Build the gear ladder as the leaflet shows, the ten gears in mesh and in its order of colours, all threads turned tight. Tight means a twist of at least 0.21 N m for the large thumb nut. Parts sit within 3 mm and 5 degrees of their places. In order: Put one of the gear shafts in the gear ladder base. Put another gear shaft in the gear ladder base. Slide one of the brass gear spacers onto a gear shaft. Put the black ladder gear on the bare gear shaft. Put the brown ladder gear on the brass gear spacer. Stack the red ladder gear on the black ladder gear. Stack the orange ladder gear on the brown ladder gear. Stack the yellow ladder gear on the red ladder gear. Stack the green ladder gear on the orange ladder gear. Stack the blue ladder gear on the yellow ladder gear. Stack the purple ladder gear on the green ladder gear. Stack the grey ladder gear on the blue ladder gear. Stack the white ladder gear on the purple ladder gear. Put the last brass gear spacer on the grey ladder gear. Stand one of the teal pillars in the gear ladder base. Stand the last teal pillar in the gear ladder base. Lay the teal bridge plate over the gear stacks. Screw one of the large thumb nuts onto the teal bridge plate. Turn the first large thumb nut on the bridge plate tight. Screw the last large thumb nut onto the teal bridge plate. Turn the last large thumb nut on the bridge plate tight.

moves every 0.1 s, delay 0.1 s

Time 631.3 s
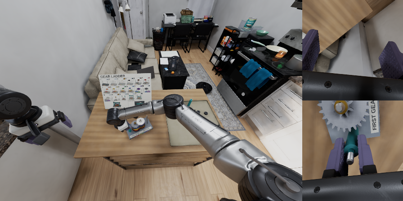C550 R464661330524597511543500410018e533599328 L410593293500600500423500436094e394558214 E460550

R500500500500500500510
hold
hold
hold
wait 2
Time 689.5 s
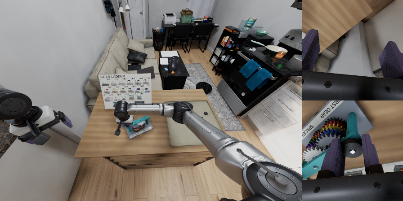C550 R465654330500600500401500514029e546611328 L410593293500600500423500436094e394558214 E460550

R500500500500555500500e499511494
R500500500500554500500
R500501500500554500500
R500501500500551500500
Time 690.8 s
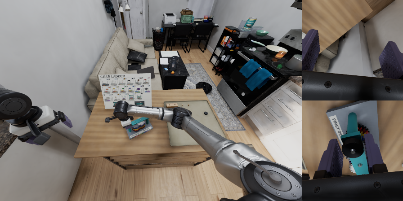C550 R465654330500600500454500589037e546619323 L410593293500600500423500436094e394558214 E460550

R500500500500448500500
R500500500500447500500e502487509
R500500500499447500500
R500500500499447500500
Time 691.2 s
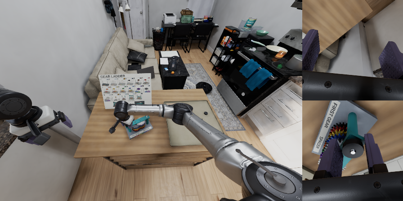C550 R465654330500600500405500530036e546613327 L410593293500600500423500436094e394558214 E460550

R500500500500447500500
R500500500500447500500e500487506
R500500500500447500500
R500499501500447500500
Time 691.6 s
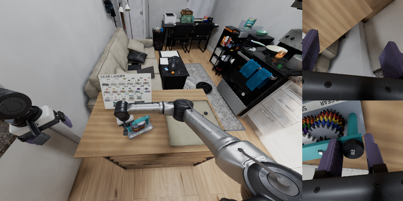C550 R465654330500600500412500452036e547608329 L410593293500600500423500436094e394558214 E460550

R500500499500447500500
R500500500500447500500
R500500500500447500500
R500500500500448500500e499488505
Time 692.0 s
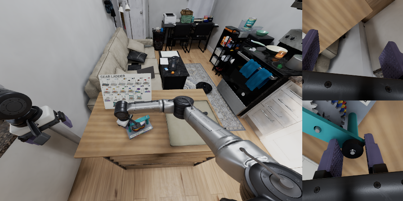C550 R465654330500600500473500404036e547604331 L410593293500600500423500436094e394558214 E460550

R500500500500447500500
R500500501500447500500
R500500500500447500500
R500500500500447500500
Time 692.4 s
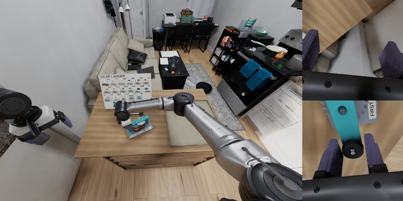C550 R465654330500600500550500413036e546600333 L410593293500600500423500436094e394558214 E460550

R500499500500447500500
R500500500500447500500e499490503
R500500499500447500500
R500499500500447500500
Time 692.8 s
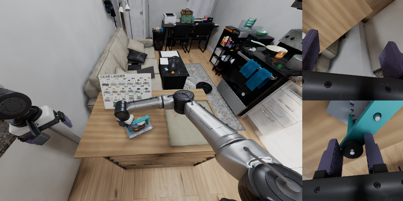C550 R465654330500600500597500476036e546597334 L410593293500600500423500436094e394558214 E460550

R500500500500447500464
R500500500500447501500
R500500500500451500500
R500500500500471500500
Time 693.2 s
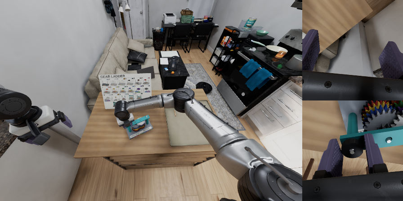C550 R465654330500600500586500552036e546594334 L410593293500600500423500436094e394558214 E460550

hold
hold
hold
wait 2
R500500500500521500500e500499500
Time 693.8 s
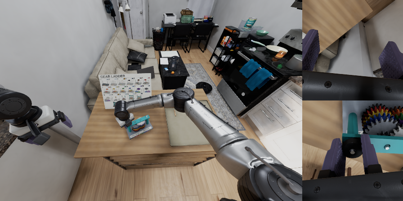C550 R465654330500600500576500565027e545593335 L410593293500600500423500436094e394558214 E460550

R500500500500542500500
R500500500500549500500
R500500500500549500500
R500500500500550500500
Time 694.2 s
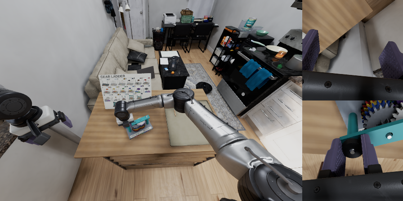C550 R465654330500600500598500521027e546595334 L410593293500600500423500436094e394558214 E460550

R500500500500550500500e501505499
R500500500500550500500
R500500500500550500500
R500500500499550500500
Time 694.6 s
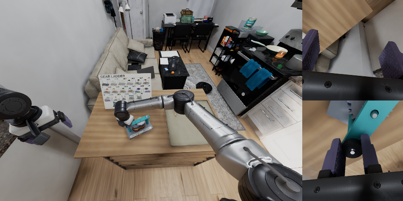C550 R465654330500600500586500449027e546597333 L410593293500600500423500436094e394558214 E460550

R501500500499550500500
R501500500500550500500e501505498
R501500500500550500500
R501500500499550500500
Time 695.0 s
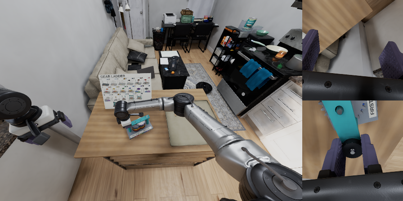C550 R465654330500600500528500404027e546601332 L410593293500600500423500436094e394558214 E460550

R501500500499550500500
R501500500500549500500
R501500500500549500500e501507497
R501500500500541500500
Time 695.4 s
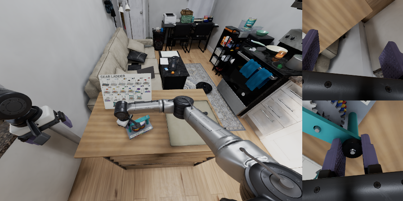C550 R465654330500600500455500411027e547605331 L410593293500600500423500436094e394558214 E460550

R501500500500533500500
R501500500500530500500
R500500500500529500500
R500500500500493500500
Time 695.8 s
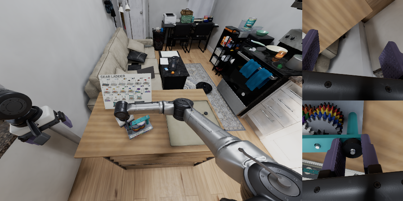C550 R465654330500600500416500446027e547608329 L410593293500600500423500436094e394558214 E460550

R500500500500481500500
hold
hold
hold
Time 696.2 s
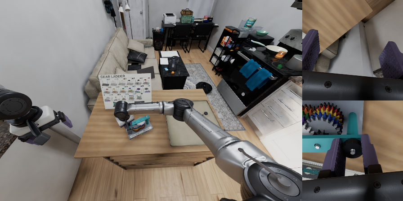C550 R465654330500600500419500442027e547608329 L410593293500600500423500436094e394558214 E460550

R500500500500507500500
R500500500500513500500
R500500500500511500500
hold
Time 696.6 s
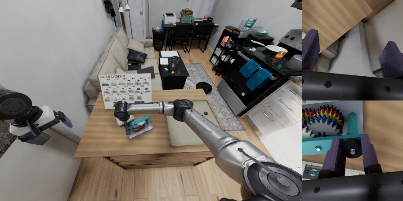C550 R465654330500600500413500450027e547608329 L410593293500600500423500436094e394558214 E460550

hold
R500500500500502500512
hold
hold
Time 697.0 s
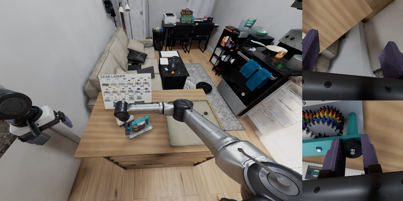C550 R465654330500600500412500452027e547608329 L410593293500600500423500436094e394558214 E460550

hold
R500498500
R500491500
R501483500
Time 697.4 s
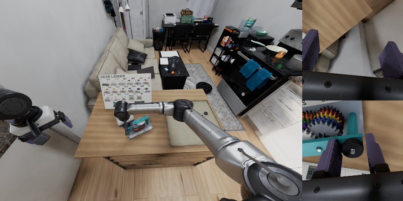C550 R465654330500600500412500453039e547608329 L410593293500600500423500436094e394558214 E460550

R503479501500499500500
R509481501500498500513
R524487502500494500500e524491509
R540493505500490500500
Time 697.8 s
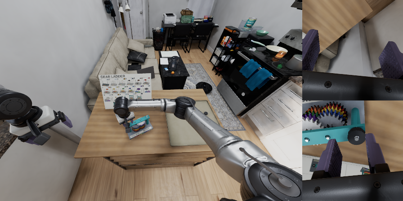C550 R468645330500600500413500451039e548605331 L410593293500600500423500436094e394558214 E460550

R551498506500488500500
R553500505500487500500
R553501505499486499500
R554502507499486499500
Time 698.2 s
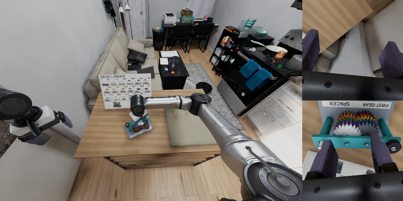C550 R489644332499600501424500435052e568603334 L410593293500600500423500436094e394558214 E460550

R553503509500486500500
R553505510500486500500
R552508511500487499500
R551510513500487499500
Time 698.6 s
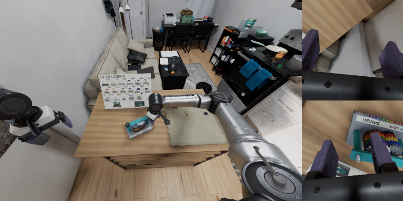C550 R513646336500600501439500421052e592598333 L410593293500600500423500436094e394558214 E460550

R551511514500486500500
R550512515500486500500
R550513516500487500500
R550513516500487500500
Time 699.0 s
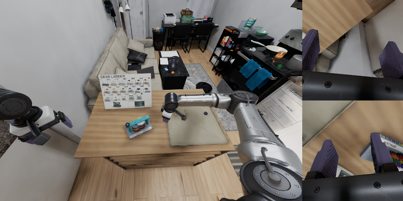C550 R535651342500600501457500410052e612591327 L410593293500600500423500436094e394558214 E460550

R551513516500486500500
R550513516500486499500
R550513516500487499500
R549513516500487500500
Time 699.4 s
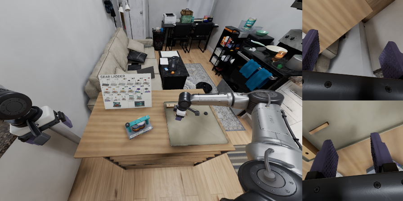C550 R557657349500600500476500403052e626583319 L410593293500600500423500436094e394558214 E460550

R550513516500486500500
R550513516500486500500
R550512516500487500500
R550512516500486500500
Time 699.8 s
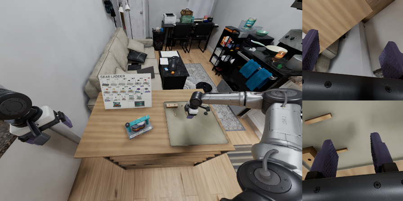C550 R579663356500600500497500400052e634575314 L410593293500600500423500436094e394558214 E460550

R550513516500486500500
R549513516500486500500
R549512516501486500500
R549512515501487499500
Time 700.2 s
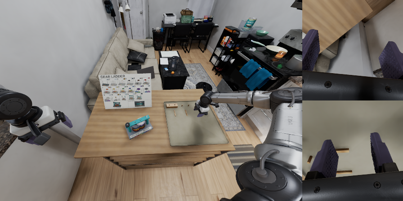C550 R598668362499600500515500401052e637571311 L410593293500600500423500436094e394558214 E460550

R547512514500488499500
R540511513500488500500
R529508510500491500500
R518505506500495500500
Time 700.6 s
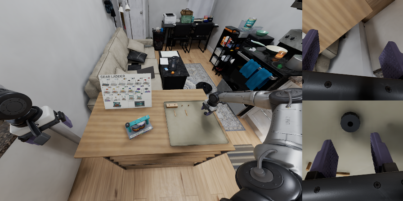C550 R620673369500600500535500406052e637572310 L410593293500600500423500436094e394558214 E460550

R508502502
hold
R500500500
hold
R500501500500500500487
R499506500
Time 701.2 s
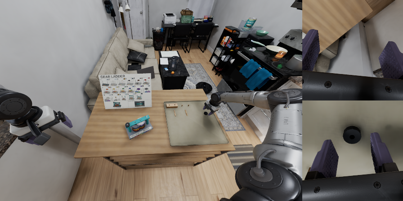C550 R623674370499600500537500407052e637573311 L410593293500600500423500436094e394558214 E460550

R499511501500499499500
R499515501
R500515501
R501513500
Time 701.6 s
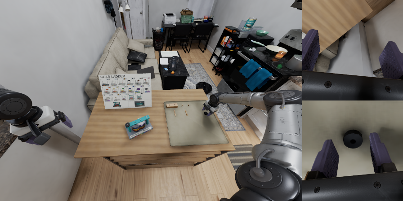C550 R623678370500600500538500407045e636576312 L410593293500600500423500436094e394558214 E460550

R501509500
R500505500
hold
hold
